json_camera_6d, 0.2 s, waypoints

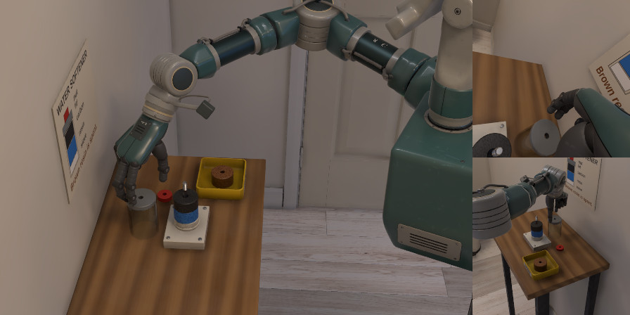R -172 55 1385, 2 80 60, -67 45 -59, 70, tips 15 4 125, 24 89 126, 6 89 126, -9 40 66, -21 39 60. Base. Camera 985, 0 -80 -60
{"arm": {"position": [-0.172, 0.055, 1.385], "rotation": [0.742, 0.390, -0.546, -0.671, 0.451, -0.589], "gripper": 0.070, "thumb": [0.015, 0.004, 0.125], "index": [0.024, 0.089, 0.126], "middle": [0.006, 0.089, 0.126], "ring": [-0.009, 0.040, 0.066], "little": [-0.021, 0.039, 0.060]}, "base": [0.000, 0.000, 0.000]}

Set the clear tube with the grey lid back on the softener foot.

{"arm": {"position": [-0.183, 0.059, 1.388], "rotation": [0.741, 0.395, -0.543, -0.671, 0.447, -0.591], "gripper": 0.070, "thumb": [0.015, 0.004, 0.125], "index": [0.024, 0.090, 0.126], "middle": [0.006, 0.088, 0.126], "ring": [-0.009, 0.040, 0.065], "little": [-0.021, 0.039, 0.059]}, "base": [0.000, 0.000, 0.000]}
